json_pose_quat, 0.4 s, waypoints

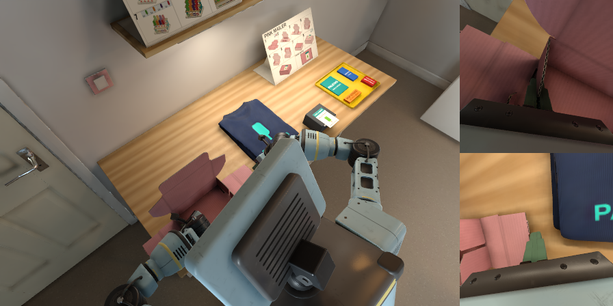R 530 -308 31, 26 36 -90, 8 -93 -35, 0. L 532 103 24, 51 11 -85, 25 -97 2, 3. Base. Camera 162 177 1090, 41 -36 -84, -66 -75 0
{"right": {"position": [0.530, -0.308, 0.031], "rotation": [0.181, -0.974, -0.017, -0.137], "gripper": 0.000}, "left": {"position": [0.532, 0.103, 0.024], "rotation": [0.023, -0.954, -0.127, -0.272], "gripper": 0.003}, "base": [0.000, 0.000, 0.000]}

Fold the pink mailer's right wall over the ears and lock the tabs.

{"right": {"position": [0.531, -0.293, 0.020], "rotation": [0.190, -0.972, -0.018, -0.136]}, "left": {"position": [0.532, 0.103, 0.011], "rotation": [-0.019, -0.954, -0.134, -0.268], "gripper": 0.000}}
